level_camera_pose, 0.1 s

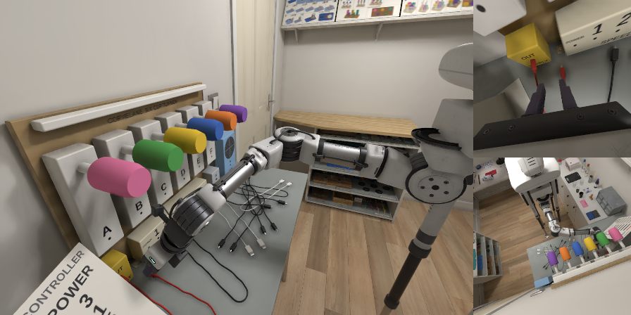R -226 483 371, -57 82 9, 40 18 90, 28. Base. Camera 1391, -1 43 90, 100 2 0
R444621343443582509540518590028 B500500500

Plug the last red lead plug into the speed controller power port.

R445623345444579524543503590028
